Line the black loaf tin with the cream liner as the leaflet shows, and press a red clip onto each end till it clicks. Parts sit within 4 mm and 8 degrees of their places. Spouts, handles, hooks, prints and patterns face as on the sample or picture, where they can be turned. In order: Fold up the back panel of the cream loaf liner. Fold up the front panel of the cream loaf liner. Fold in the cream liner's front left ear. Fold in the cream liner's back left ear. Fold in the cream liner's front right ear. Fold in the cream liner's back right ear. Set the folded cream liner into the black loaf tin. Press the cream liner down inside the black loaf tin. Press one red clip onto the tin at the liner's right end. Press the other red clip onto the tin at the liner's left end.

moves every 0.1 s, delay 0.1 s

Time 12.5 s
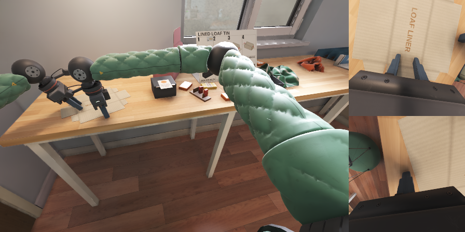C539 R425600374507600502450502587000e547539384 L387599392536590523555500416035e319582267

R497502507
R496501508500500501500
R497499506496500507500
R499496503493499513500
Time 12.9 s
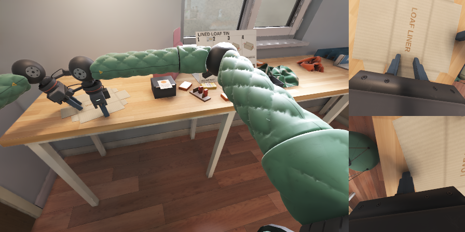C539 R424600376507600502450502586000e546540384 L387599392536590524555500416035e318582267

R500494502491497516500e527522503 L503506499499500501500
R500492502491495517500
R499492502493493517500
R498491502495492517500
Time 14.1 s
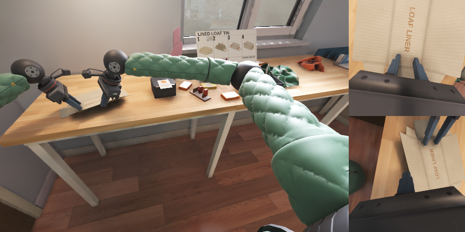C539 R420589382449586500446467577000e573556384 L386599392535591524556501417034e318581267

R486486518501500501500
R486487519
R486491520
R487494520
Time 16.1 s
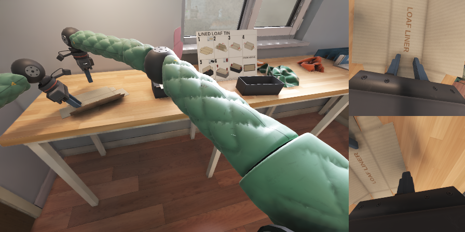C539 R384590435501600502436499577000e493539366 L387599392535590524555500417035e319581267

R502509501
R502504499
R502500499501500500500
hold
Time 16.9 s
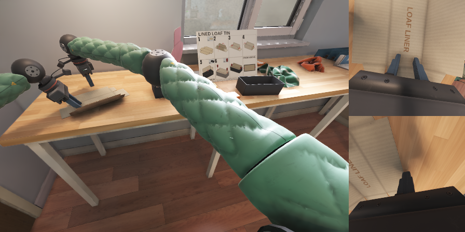C539 R384595435504600506436498577000e491541365 L388599391536590523553500415035e319581267

R508507493500503500500 L508506491500508500500
R506504495 L506506493499506500500
hold
hold
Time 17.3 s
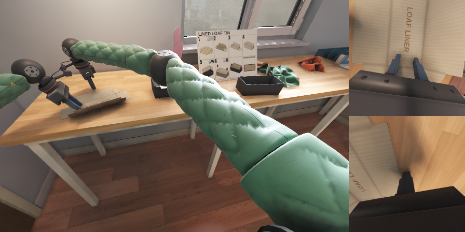C539 R386598433505600506438498579000e496542368 L389599388538591520545501411035e319581266

hold
R502505497
R503510495
R504509494
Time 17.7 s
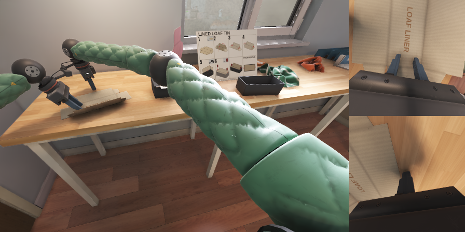C539 R386599432505600506438498579000e496543368 L389599388538591519545500411035e319581267

R505502494
R506502492
R506502491499499501500
R505499493494500506500
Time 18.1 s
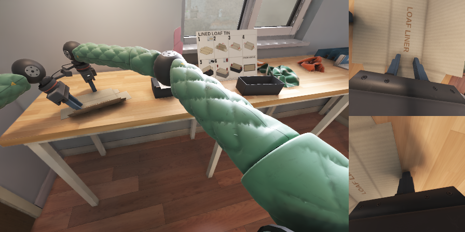C539 R387600431504600507438497579000e499543370 L389599388538591519545500411035e319581267

R504497495490501511500
R503494496488503514500
R502493496488505515500
R502492495487507514500
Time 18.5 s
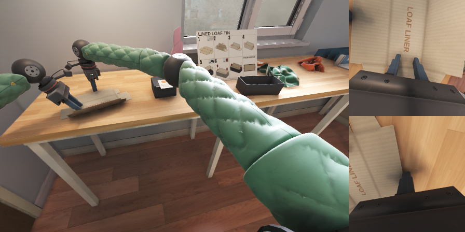C539 R388599430489599495441497581000e507546374 L390599388538591518543500410035e319581267

R502492495486507511500
R502490494484505506500
R503490493481502502500
R503488491480500499500
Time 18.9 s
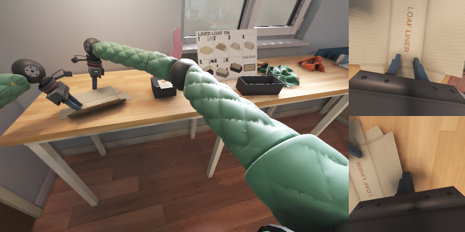C539 R389596429475594478449507585000e512551376 L389599388538591518543500410035e319581267

R505486489481499497500
R507484486484498495500
R509483483487498495500
R511484481492498496500
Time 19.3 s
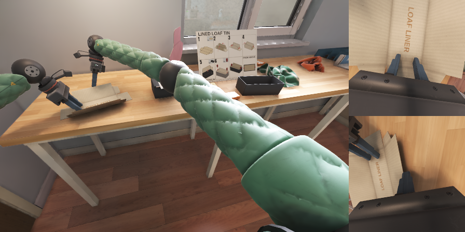C539 R391590426479587456449529581000e503552373 L389599388538591518543500410035e319581267

R513486479
R515486480
R515486478
R515490478
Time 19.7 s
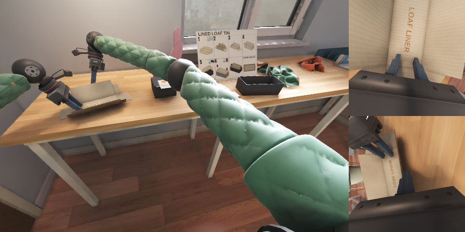C539 R395585419482585451448534579000e510551375 L389599388538591518544500410035e319581267

R515494479
R512498483
R510497490500500501500
R506487510503500503500
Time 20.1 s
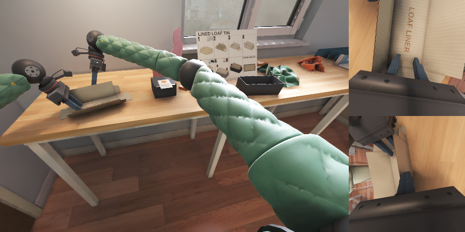C539 R400583411482586452448534579000e521553379 L389599388538591519544500410035e319582267

R507477532507500505500
R512480546509500506500
R521492550510500506500
R527505550510500507500
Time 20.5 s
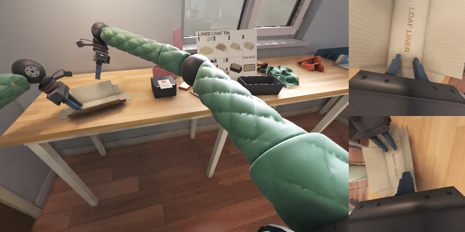C539 R403577421477588458447524581000e523549380 L389599388538591519544500410035e319582267

R529511546510500507500
R525524535510500506500
R519534521509500506500e519519505
R511532508507500504500
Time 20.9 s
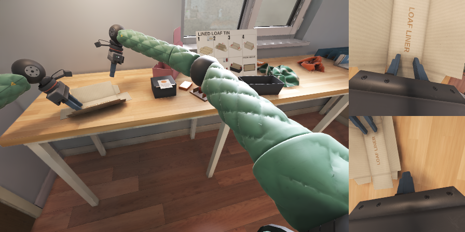C539 R414584441468591472445506583000e532550382 L389599388538591519544500410035e318581267

R507521502504501503500
R502510498502500502500
R502504498
hold
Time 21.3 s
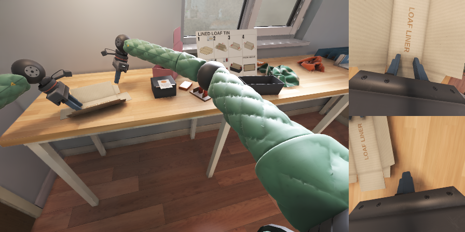C539 R416593442465591477445500584000e540556383 L389599388538591519544500410035e318582266

hold
hold
R509508490500503500500
R517516479500504500500
R523514470500503500500
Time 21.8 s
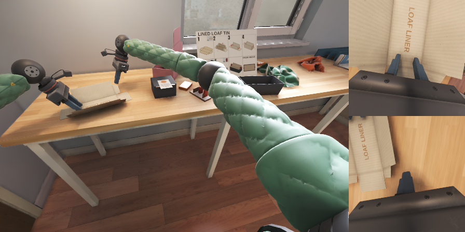C539 R416593441464591477445500584000e542557383 L389599388538591519544500410035e319582266

R521505464
R516500467
R510499474500500500500
R505498480
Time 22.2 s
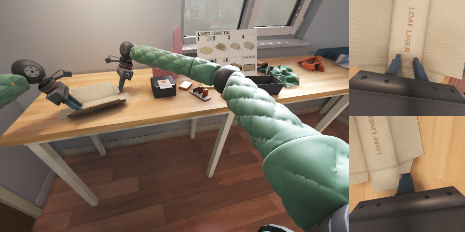C539 R424598429464591479449500586000e558561384 L389599388538591519544500410035e318582266

R504497484
R499495486
R494494488
R490494489
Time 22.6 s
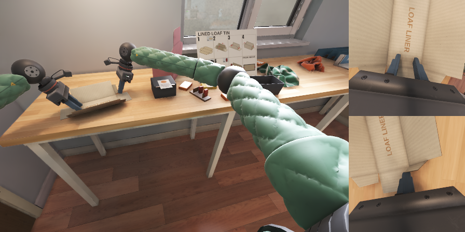C539 R426597421464591479449499586000e562561384 L389599388538591519544500410035e318582266

R493496490
R514495487
R538494484
R552495480
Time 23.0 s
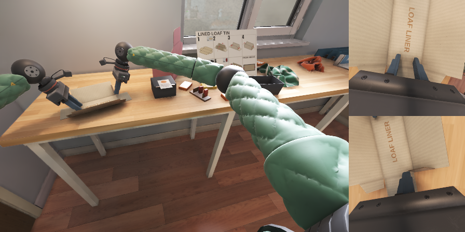C539 R425596416464591479449500586000e563560384 L389599388538590519544500410035e319582266

R551499473
R542502464
R530504459
R513506462e517506496
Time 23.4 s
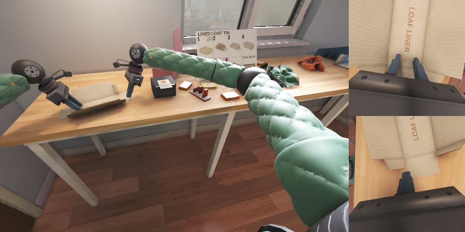C539 R442595408464591479449499586000e583562382 L389599388538591519544500410035e318582266

R498506473e498504500
R485503497e483503503
R480501520e473503505
R481499526
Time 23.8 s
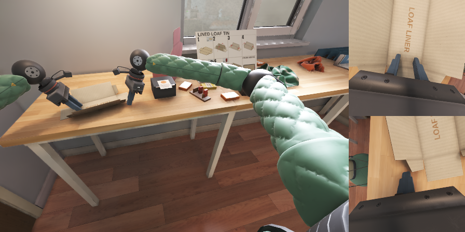C539 R444598396464591479449499586000e586563381 L388600388538591519544500410035e318582267

R484500520
R486498513
R488497510
R489496504
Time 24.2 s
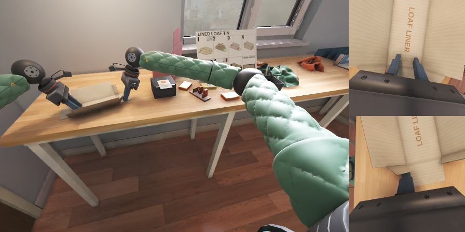C539 R437598405464591478449500586000e578562383 L388599388538591519545500410035e318582266

R488495499
R487495494
R487495494
R487494504
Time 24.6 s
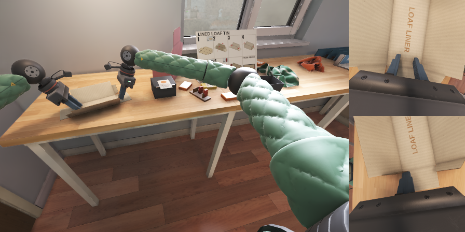C539 R431597405464591479449500586000e572562384 L388599388538591519545500410035e318582266

R485493513500500500535 L503504499500500500466
R481499511 L503497499
R479507503 L501489499
R485510498 L492487495500496500500
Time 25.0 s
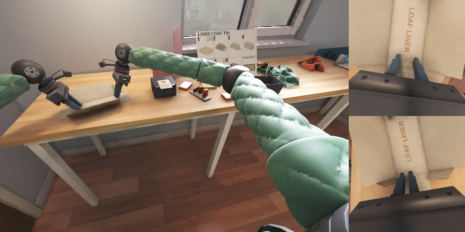C539 R425595408464591478449500586021e565561384 L389599388538591519545500410028e318581266

R496508498 L481488491500492500500
R501507498 L473491486500493501500
R502507498 L469493487
R501507499 L461497501
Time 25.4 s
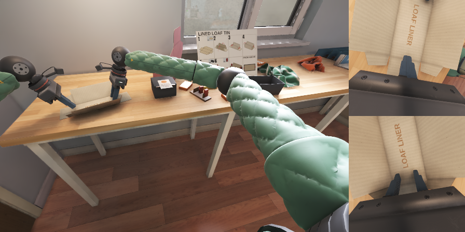C539 R421599408464591479449500586035e562562384 L382595385536591522551500414000e316579261

R501507499 L457502519
L462504534
L472504538500500500500
L484502527
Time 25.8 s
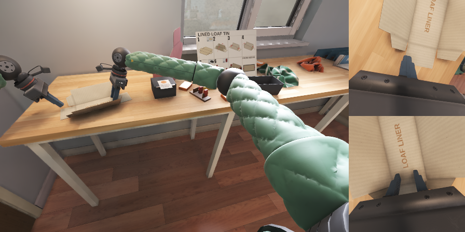C539 R421599409464591479449500586035e562563385 L368595389536591522552500414000e316578261

L494501512
L499499502
hold
L502498500
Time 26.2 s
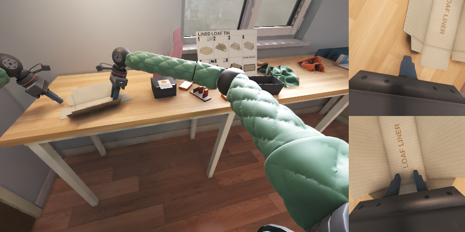C539 R421599408464591479449500586035e562563384 L361597398536591522552500414000e318579266

hold
hold
hold
L505501510
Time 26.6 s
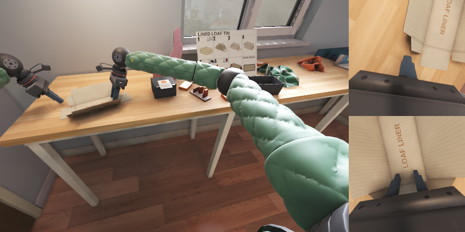C539 R421599408464591479449500586035e562563384 L361597398536591522552500414000e318579266

L510504516
L519503501
L521500479
L520497472
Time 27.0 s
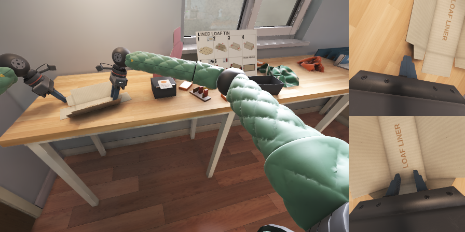C539 R421599408464591478449500586035e562563384 L365598401536591521551500414000e319580270

L518499478
L516499486
L514497490e499499498
L514495495
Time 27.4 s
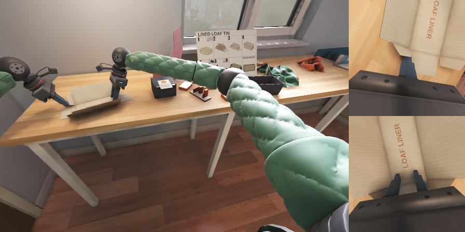C539 R421599408464591479448500586035e562563384 L372598392536591522552500414000e317580264

L514493500
L515494505
L513495503
L506495482
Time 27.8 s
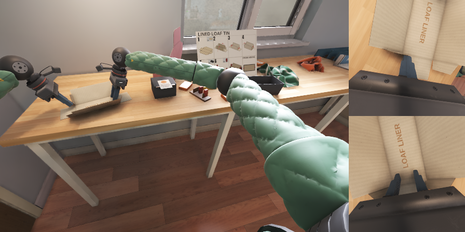C539 R421599408464591478448500586035e562563384 L377596392536591522552500414000e317579265

L498494459
L496495445
L502498443
L513502447
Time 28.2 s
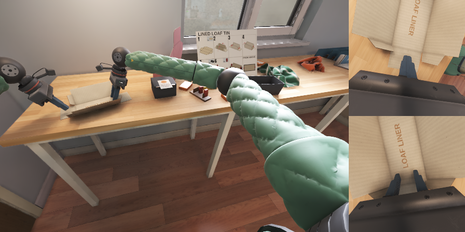C539 R421599408464591479448500586035e562563384 L378595382536591522552500414000e313577254

L523504454
L528506472
L526506489
L510503513
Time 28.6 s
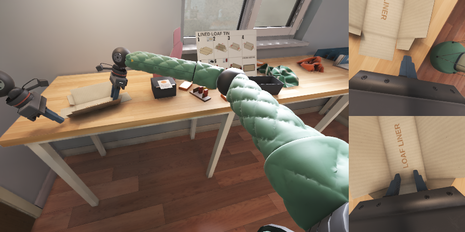C539 R421599409464591479448500586035e562563385 L385597362536591522552501414000e310575240

L493500528
L487499530
L490499524e505504520
L495498519
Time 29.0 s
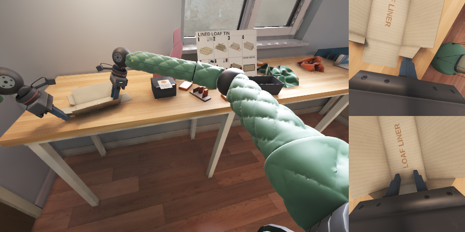C539 R421599409464591479449500586035e562563384 L385598369536591522552500414000e312578247

L498496515
L503496513
L507494511
L512494510
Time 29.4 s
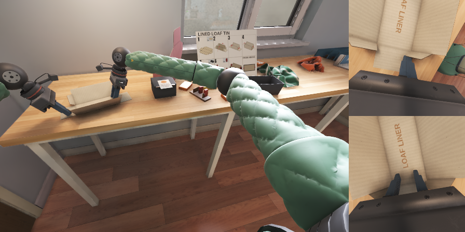C539 R421599409464591479449500586035e562563384 L383598376536591521551500414000e313578253

L511494509
L499491509
L486484508
L479470502
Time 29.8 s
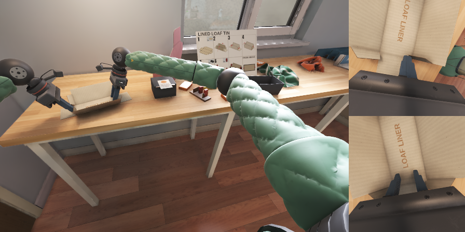C539 R421599409464591479449500586035e562563384 L387596380536591522551500414000e315579258

L481460494
L488468492
L495483496
hold
